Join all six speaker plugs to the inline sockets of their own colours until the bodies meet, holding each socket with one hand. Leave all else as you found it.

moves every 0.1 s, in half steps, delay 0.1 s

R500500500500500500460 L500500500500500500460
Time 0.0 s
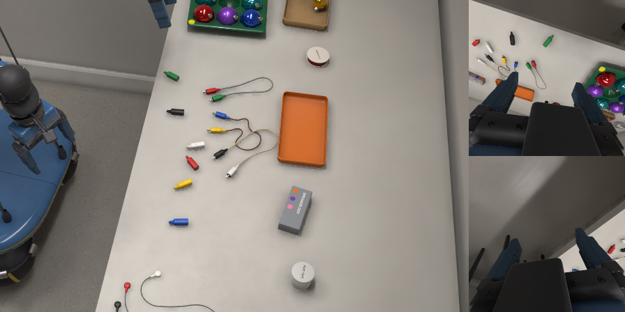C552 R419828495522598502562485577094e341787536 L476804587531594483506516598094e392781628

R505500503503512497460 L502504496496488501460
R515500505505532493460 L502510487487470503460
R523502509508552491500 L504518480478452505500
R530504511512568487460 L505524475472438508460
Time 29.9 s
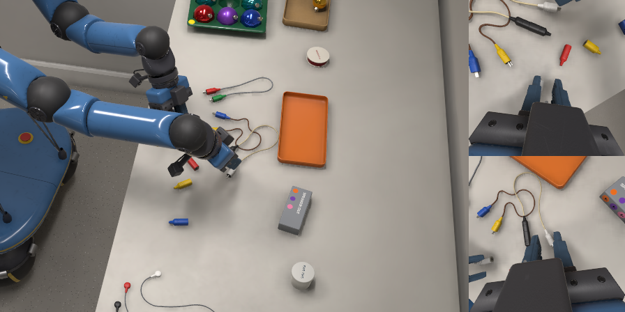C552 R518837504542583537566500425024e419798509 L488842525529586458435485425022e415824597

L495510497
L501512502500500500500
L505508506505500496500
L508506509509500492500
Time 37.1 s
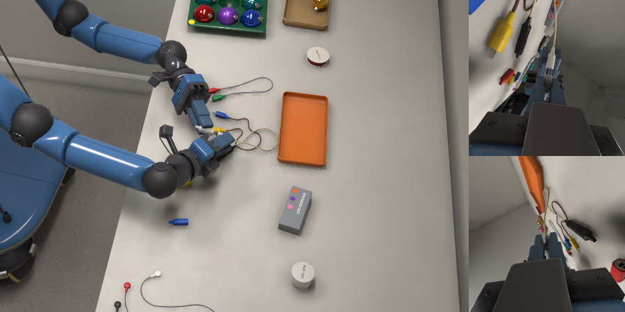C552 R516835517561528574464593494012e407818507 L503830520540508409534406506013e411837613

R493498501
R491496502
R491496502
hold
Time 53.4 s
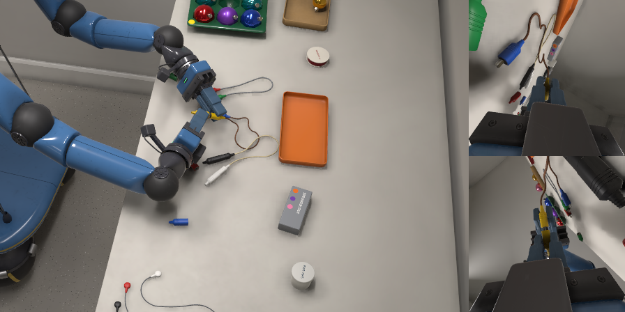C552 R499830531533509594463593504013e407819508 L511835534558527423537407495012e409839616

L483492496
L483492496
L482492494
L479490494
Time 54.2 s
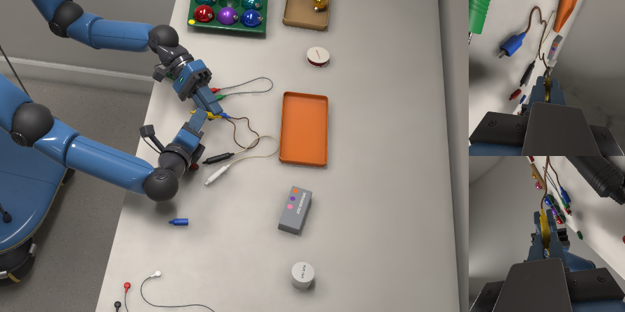C552 R499830531532509594463593504013e407819508 L508834533559527424537407495012e408840616

L506502500
L507502502
L505500503
hold
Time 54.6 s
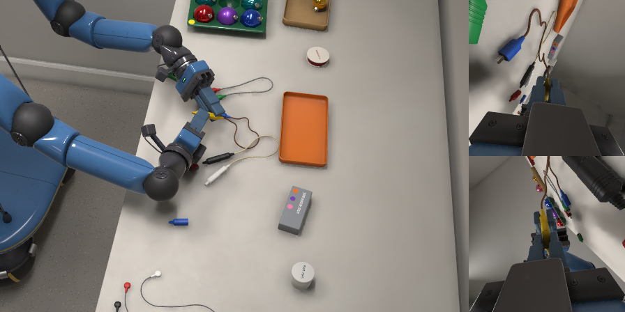C552 R500831531534510593463593504013e407819508 L510834533557527422537407495012e409840616

L501500502
hold
R499498498500500500513
hold
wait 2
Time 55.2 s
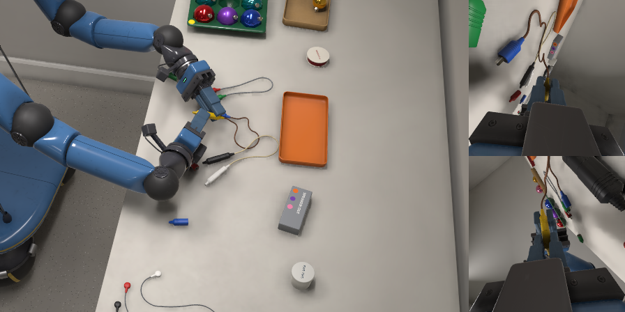C552 R500830531535510593463593504025e407819508 L510834534557527422537407495012e409839616

hold
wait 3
R499500498
R493498485
R487496466497500500500
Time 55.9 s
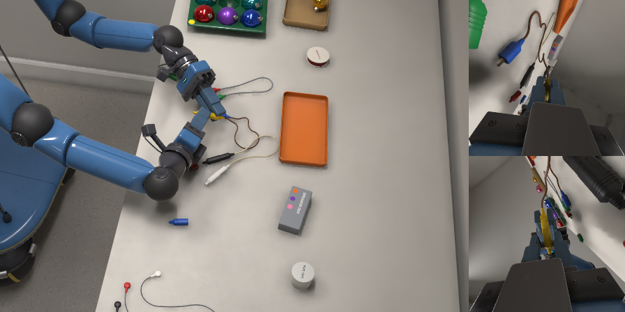C552 R500830531534510593463593504026e407819508 L510834534557527422537407495012e409839616

R483498446489502496500
R480500436479502491500 L500498500502500499500
R484504438468502488500 L502502499515500495500
R489506447459502485500 L502506499529500494500
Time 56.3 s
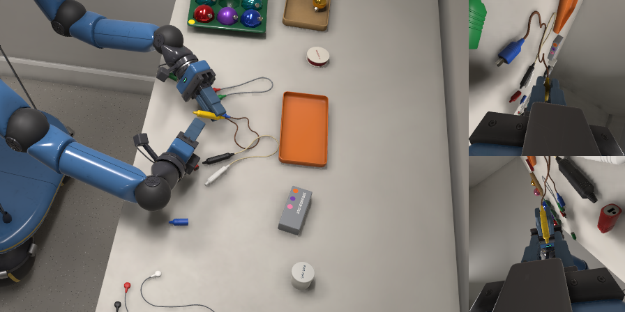C552 R496830520536516592466594497026e404819503 L510834534557527422537407495012e409839616

R491508450454502484500 L502508499542502493500
R491510450454500484500 L502510499550502491500
R491508450454498484500 L502510499553504491500
R491508450454498486500 L501510502554506493500
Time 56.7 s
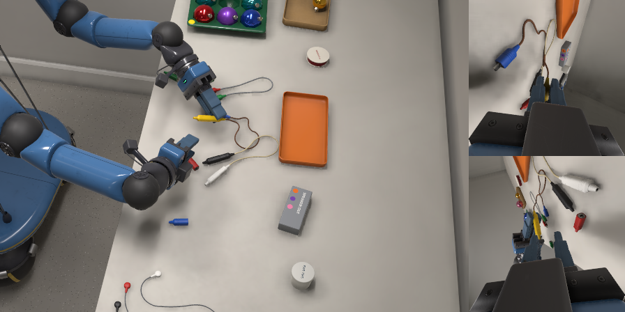C552 R494832508540541582477591465026e402820500 L511836533558545433531411467012e412836612

R490508448454498486500 L501508502556508495500
R491508447454496486500 L501508502554510496500
R491506447454494489500 L501508502554512496500
R491504447454494489500 L500508503554512499500
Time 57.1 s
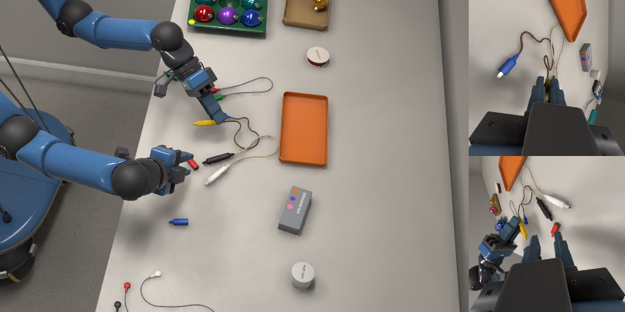C552 R492834497545562564488575435026e401821499 L511838534558567453523431431012e416828604

R491506447454494489500 L500506503554512501500
R490506448453494491500 L500504503554514501500
R490504448454492492500 L501506504552514503500
R491504447454490495500 L500508503551516504500
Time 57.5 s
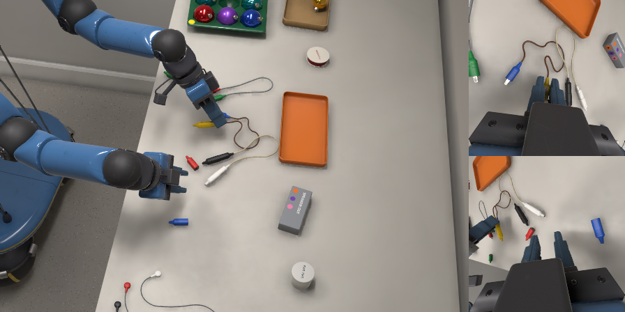C552 R490836483548579538498544410026e400822499 L512840534554582482513470405012e421813593

R491502447454490495500 L500520503544514505500
R491502450454492495500 L498532501534510506500
R492502454461494497500 L500530503518506503500
R494500465470494499500 L498520501
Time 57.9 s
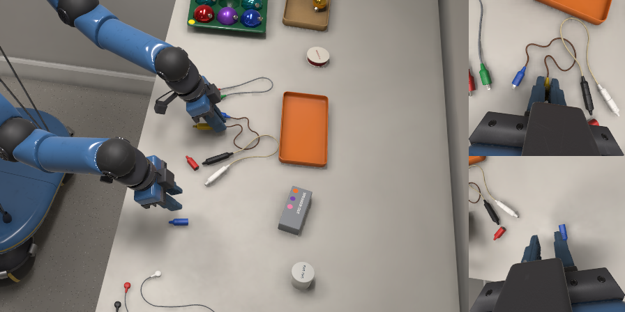C552 R488836471549586512505510401026e399824501 L512846535550587502504500400012e423801587

R496500483484496500500 L500512500
R499500496494500500500
hold
hold
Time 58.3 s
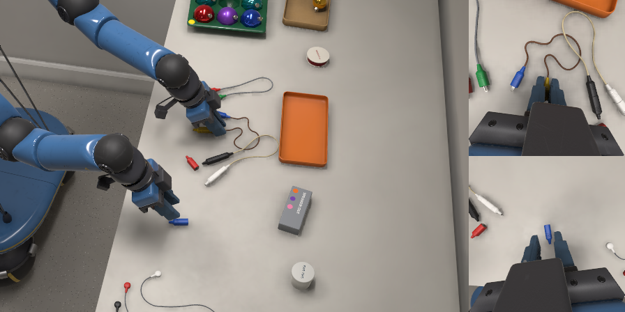C552 R487836468550587504508500400026e399825501 L512848535550587503504501400012e423801587

R498498501500500500506 L498500501500500500512
hold
hold
R500500500 L499496498
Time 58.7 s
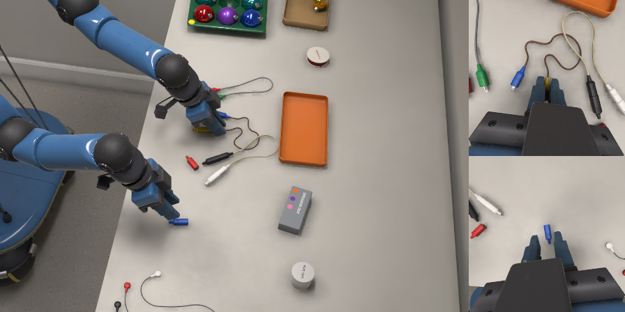C552 R487836468550587503507500400026e398825501 L512848535550587503504501400013e423802587

L493478501
L490458506500504500500
L494454526498522501500
L500458550500538503500
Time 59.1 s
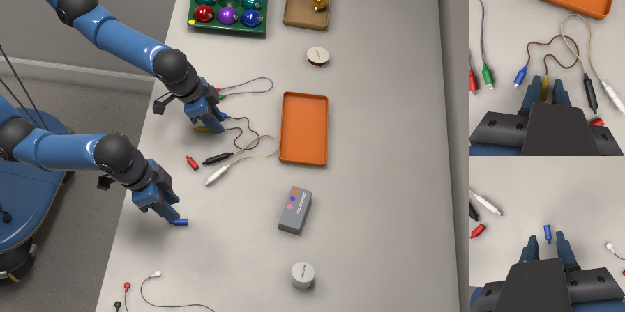C552 R487837468550587504508500400032e399825501 L510843535550587502503501400024e422804587

L505472559500542500500
L509484550499538498500
L506494532502524499500
hold
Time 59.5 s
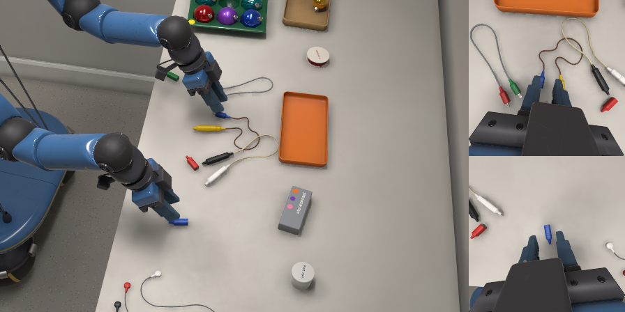C552 R487836468550587504508500400032e399825501 L511837546548587487474500404024e423815598

L500498500500502500500
hold
hold
hold
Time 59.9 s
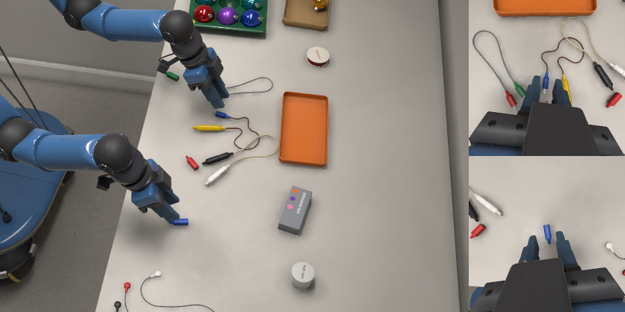C552 R487836468550587504507500400032e398825501 L511836547548587485469500405024e423816599

hold
hold
hold
R504516502 L503516497500498500507
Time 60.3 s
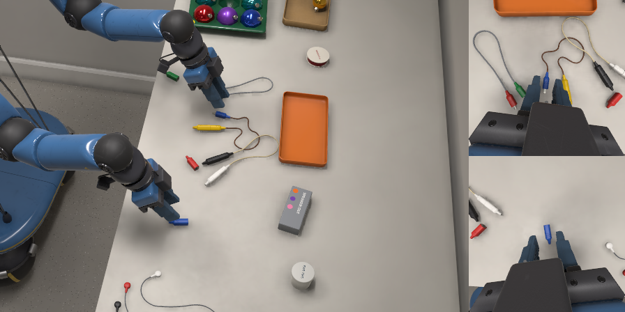C552 R487836468550587503507500400032e398825501 L511836547548587485469500405024e423816599

R510534502 L509534495500494500500
R513542502 L512542495
R513542502 L512540495500496500500
R510532502 L509534498
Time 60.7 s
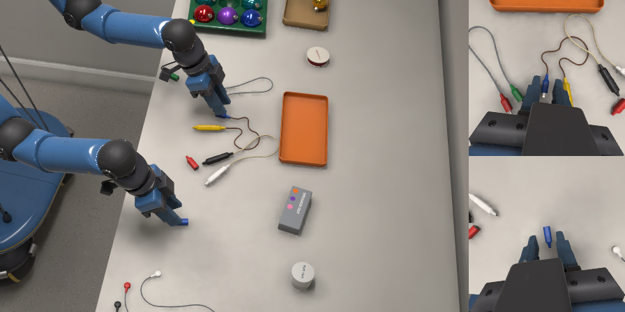C552 R489843468550587504508500400032e398826502 L513843547548587486472500404025e423816599

R506520500 L506522498
R503510500 L503510500
hold
hold
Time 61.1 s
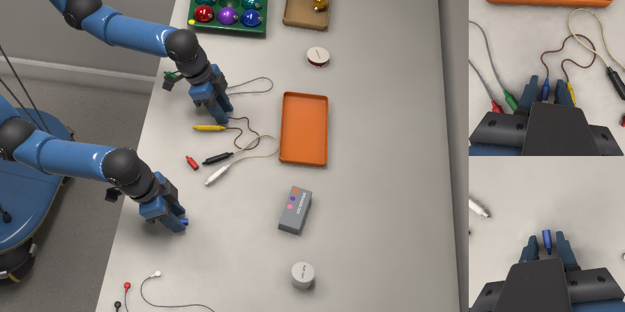C552 R491848468550587504507500400032e397827503 L515848546548587487473500404031e423816599

hold
R498500501
R498500501501500502468 L500500500500500500469
hold
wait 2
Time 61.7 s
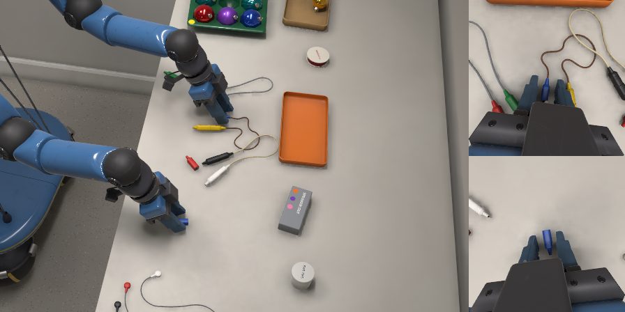C552 R491848468549587504508500400032e398827503 L515848546548587487473500404031e423816599

hold
hold
hold
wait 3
R500496500 L498496501
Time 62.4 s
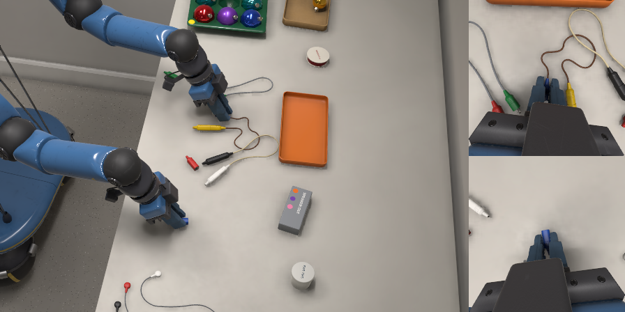C552 R491848468549587504507500400013e398827503 L515848546548587487473500404012e423816599

R500484500 L498488501
R501468504500496497500 L500476500
R505460525500482497500 L497462500
R508462546497466497500 L494454502
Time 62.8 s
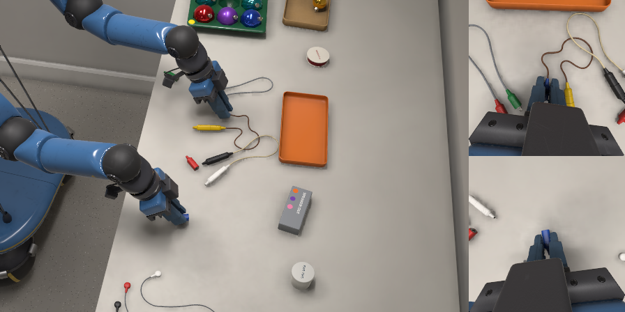C552 R491844469550586506511500401013e398826503 L515844546548587487473500404012e423815598

R509476563496456495500 L493456504
R511488569498450494500 L491464505
R511492572499448490500 L494478502
R511494572500450487500 L497492500
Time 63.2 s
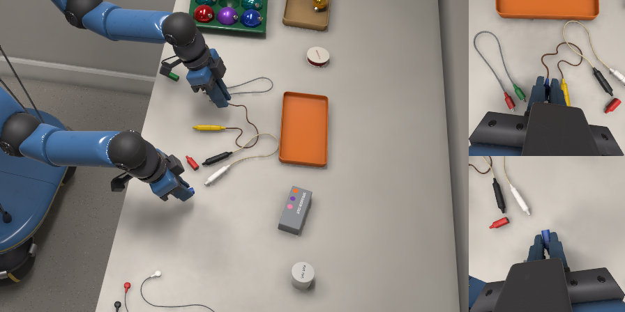C552 R494839483549585521544497410013e401824504 L513836547548587487473500404012e424814598

R510494570497450484500
R511492572497450481500
R513492571499452480500
R510494567500454479500
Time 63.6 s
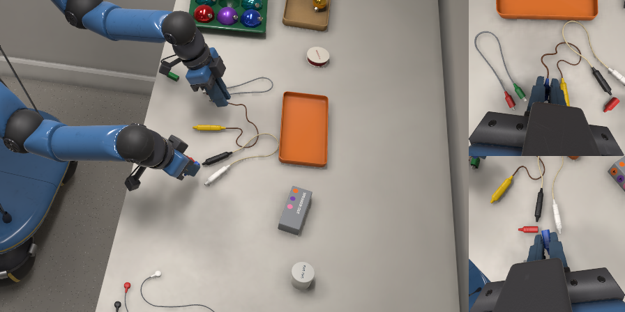C552 R497837501548578540576486437013e402824508 L513836547548587487473500404012e424814598

R508494559500462482500
R506494544500472484500
R504496523499484490500
hold
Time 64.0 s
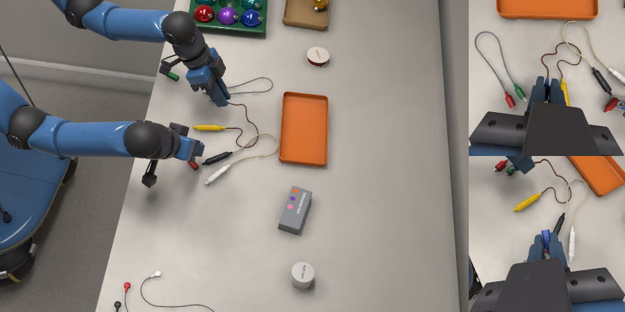C552 R498836511546573550586476455013e403825510 L513836547548587487473500404012e424814598

hold
R501498507511508507500 L502498499490496501500
R502496514523516515500 L505496496480490498500
R503496521532522520500 L507494496472484498500
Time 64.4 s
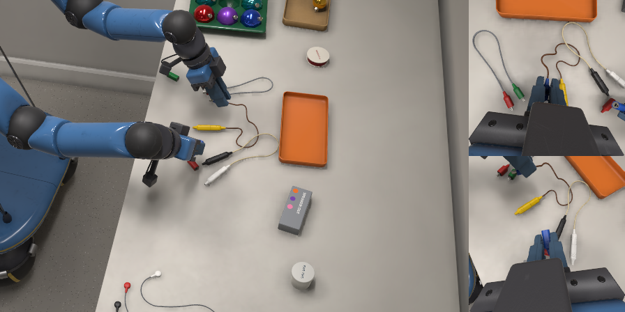C552 R498836512546571553585482451013e403825510 L513835547548586484476495403012e424814598

R502496524539526524500 L507494496465482499500
R504494526542526527500 L508494494463482500500
R504492526540524529500 L508492494462482501500
R504494526542524530500 L508490494462482501500
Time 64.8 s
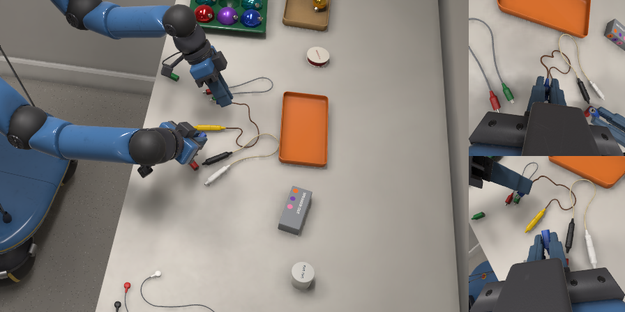C552 R499835518544563564574515435013e403824510 L515834545552579469489470405012e423819602

R504494526540524532500 L507492496463482503500
R502494524541522533500 L509492495461484504500
R502494524541520533500 L509492495461486504500
R504494523540518534500 L507492496461486507500
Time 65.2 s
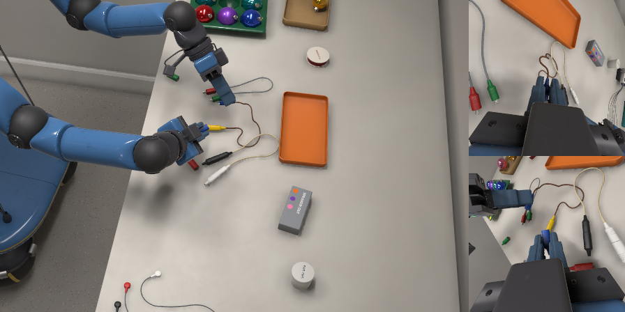C552 R500834523542551575554553434013e404823510 L517832544555569454502443418012e422824607

R504494526538516536500 L506492495461486507500
R504494526540516537500 L506490495461486507500
R502494524538514539500 L507490496461488510500
R502492524538512539500 L507490496461490510500
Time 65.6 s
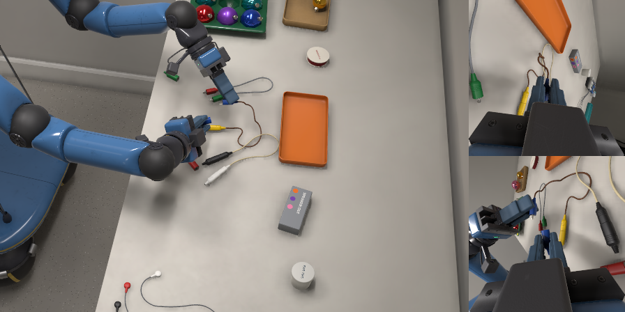C552 R501833529539538584526582450013e405823510 L518831543557557441514422439012e420828611

R504492523538512539500 L507492496461490510500
R504494523538510541500 L507490496461490510500
R504492523538508541500 L507488496462492511500
R502492524538506541500 L506490498461494512500
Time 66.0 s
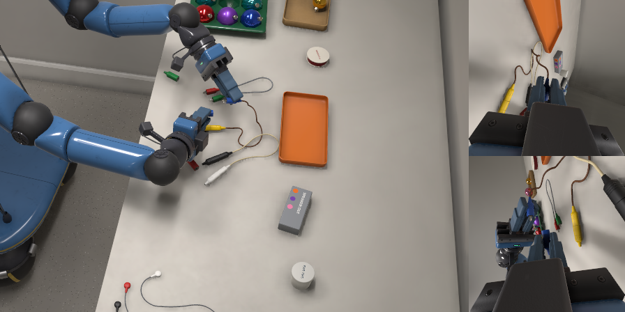C552 R502831535536523590490597480013e406821511 L520828542558541429527409469012e418832616

R502494524537504540500 L506490498461494512500
R503494519530502535500 L506492498467496510500
R502496514522502526500 L504494499475498508500
R501498507512500514500
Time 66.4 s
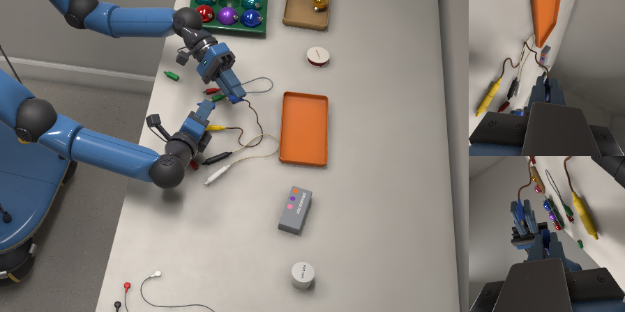C552 R503830539534511593466594501013e408820512 L522827541557528423534406492012e418833617

R498498501504500505500 L500498500496500501500
hold
hold
R500500500
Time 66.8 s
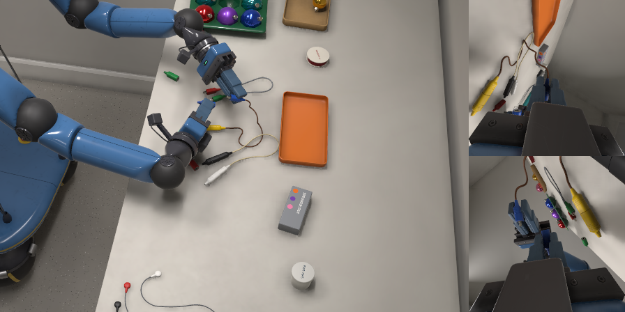C552 R503830539534509594463593504013e408820512 L522826541557525422536407496012e418833618

hold
L492510499
L480530501502498499500
L473538502
L473534502
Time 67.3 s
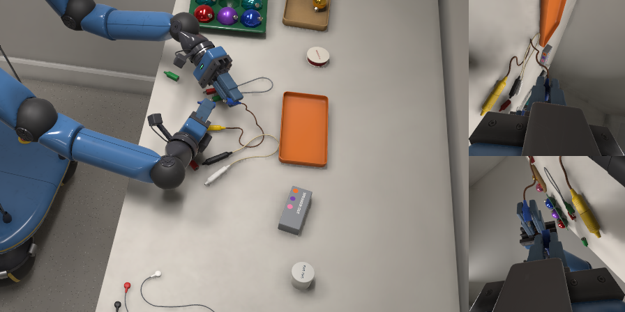C552 R503830539534509594463593504013e408820512 L518832542558526423535407496012e414837619

L479522500
L486508499
L492500499501500502500
L494496500
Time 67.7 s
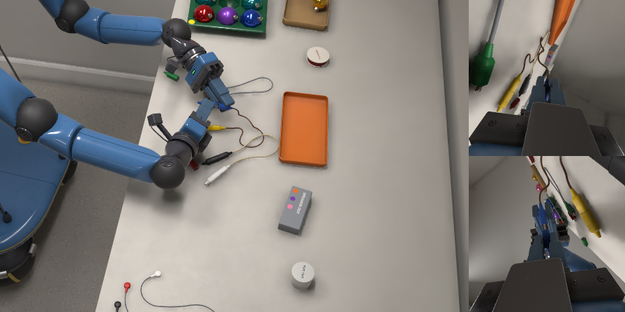C552 R503830539534509594463593504013e408819512 L515835542558526423536407495012e411839620

L494494500
L494496500
L492496499
L490496498
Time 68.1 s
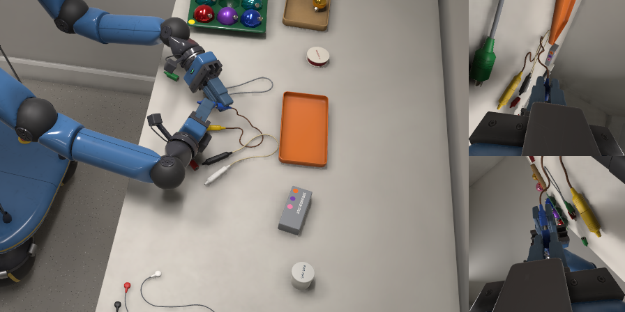C552 R502830539533509594463593504013e408819512 L514834542558526423536407495012e410840620

L490496498
hold
L493496498
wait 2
L490494498
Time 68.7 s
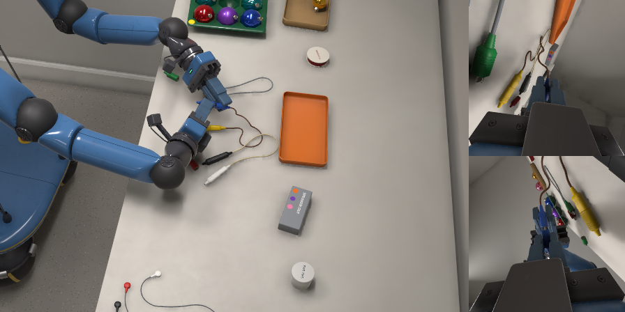C552 R502830539533509594463593504013e408819512 L514834542559527424536407495012e410840620

L485494497
L482492497
L480492496
L479492494
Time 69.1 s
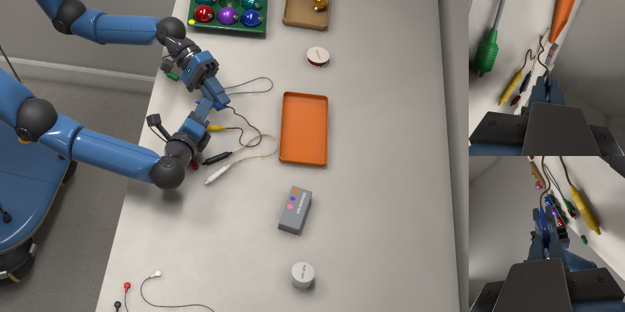C552 R501830539532509594463593504013e408819512 L512834542559527424536407495012e408841620

L481492493
L482492494
hold
L492494497
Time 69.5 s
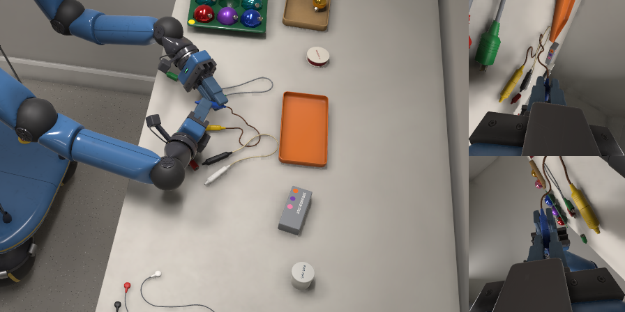C552 R501830539531508595463593504013e408819511 L511833541560527425536407495012e408841620

L500496497
L504500499
L507502502
L504500502
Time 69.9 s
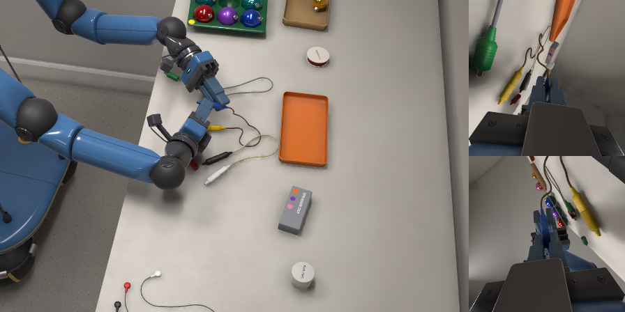C552 R502830539533509594463593504013e408819512 L513834541558527423536407495012e409841620

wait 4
R500500500500500500513
hold
hold
hold
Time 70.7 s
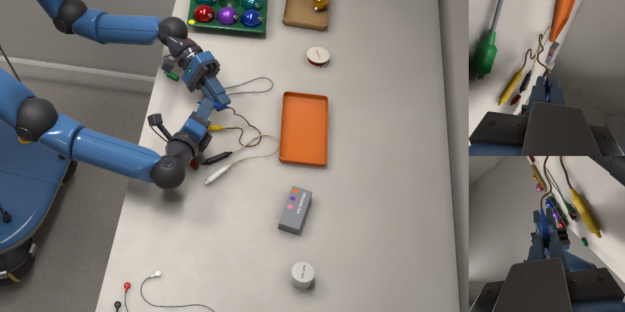C552 R503830539534509594463593504013e408819512 L513834541558526423536407495012e409840620

hold
L500500500
hold
hold
R496498493
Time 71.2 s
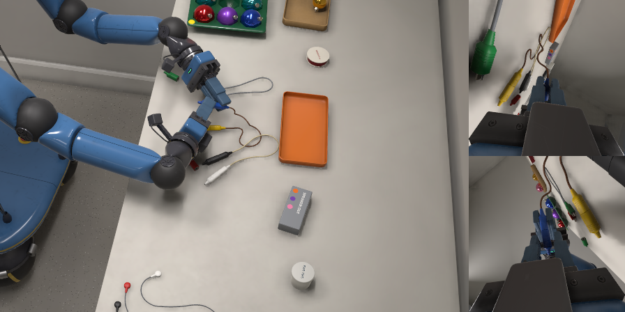C552 R503830539534509594463593504026e408819512 L513834541558526423536407495012e409840620

R491496477
R486496462495500497500
R482498457482502491500
R486500465471502485500 L500500500507500496500
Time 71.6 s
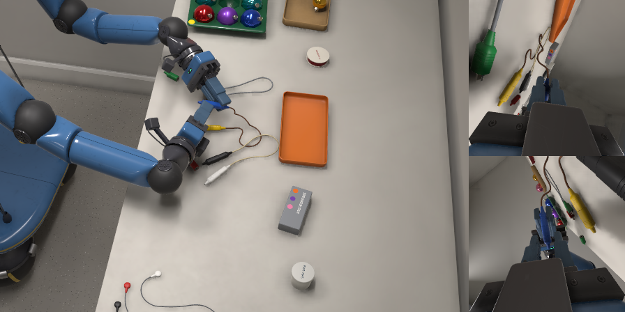C552 R501830534534510594464593503026e407819510 L513834541558526423536407495012e409840620

R492502481466502482500 L501504502522502492500
R495504491462500480500 L503506503536504487500
R496504495459500480500 L501508504547508484500
R496504495460498481500 L501510504552510484500
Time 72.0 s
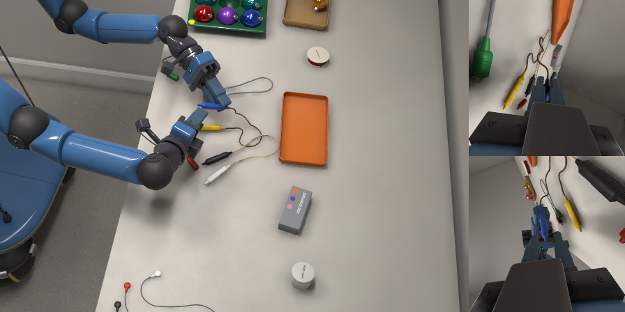C552 R499830529538529588476595479026e404823509 L513835542559535427530407480012e411839618

R496504495460496481500 L501510504555512485500
R496504495460496481500 L502508506556514486500
R496504495460496481500 L502508506555516487500
R496502495459494483500 L502508506555518490500
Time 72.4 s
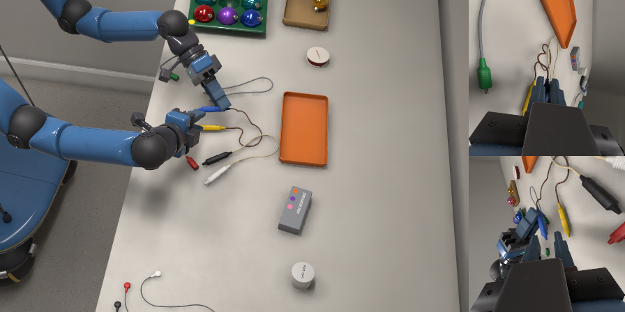C552 R498831528542549576491586450026e402826512 L514837543558555440515421441012e415834613

R496502495460492484500 L501510504553520491500
R498502494459492485500 L501508504554522493500
R496504493459492485500 L501506507553524494500
R496502493458490488500 L501506507553524497500
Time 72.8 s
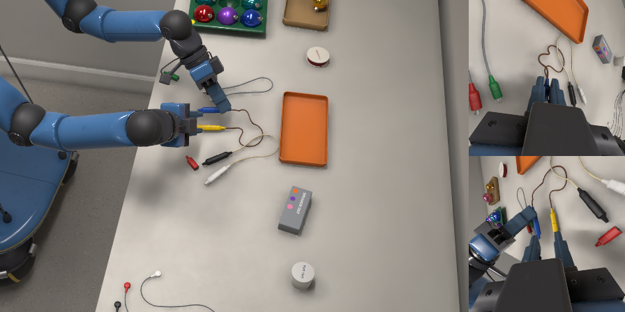C552 R497832527546565560504566425026e402828515 L514839544554573458498452413012e419827607

R496500493458488488500 L501508507553526497500
R496500493458488488500 L500514506547524499500
R496502493458488491500 L500528506539520503500
R496500493462490493500 L500532506527514501500
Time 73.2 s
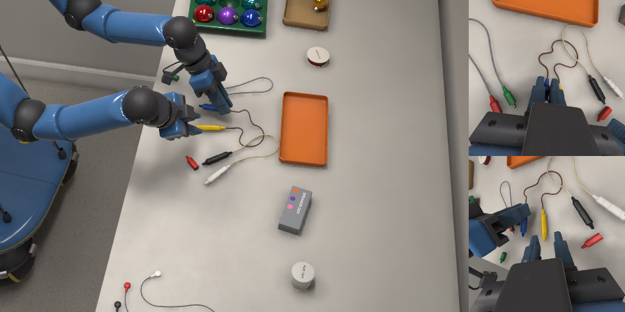C552 R496833525548577541517538409026e402829519 L515842545550584479479488403012e423818600

R496500495469492495500 L500528503513506500500
R497500497479494497500 L498520501503502500500
hold
hold
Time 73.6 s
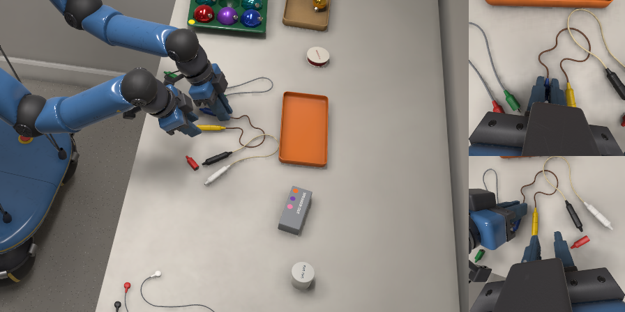C552 R496833524550583526524515404026e403830523 L515848546548587487473501404012e423816599

R500500500500500500500
hold
R498498501500500500497 L500500500500500500512
hold
hold
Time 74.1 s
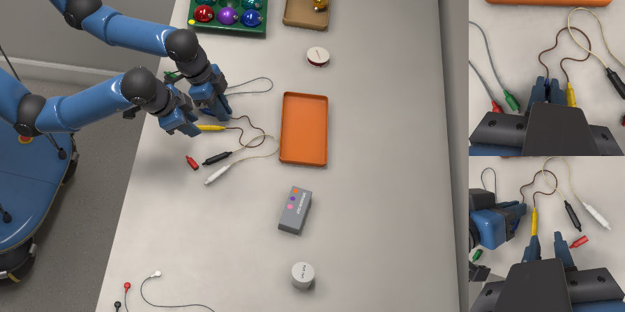C552 R496833524550583525524514404026e403830523 L515848546548587487472501404020e423816599

hold
hold
R500500500
L496488501
L490468503
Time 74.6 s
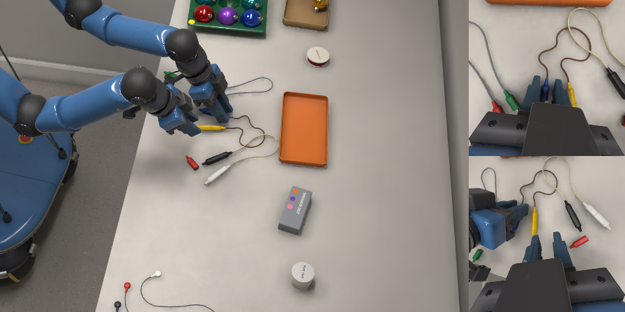C552 R496833524550583525524515404023e403830523 L514847546548587487472501404024e423816599

L473458515499502498500
L452460536499508498500
R503500513499498498500 L436470554499512498500
R510502531496494498500 L430484562499514498500
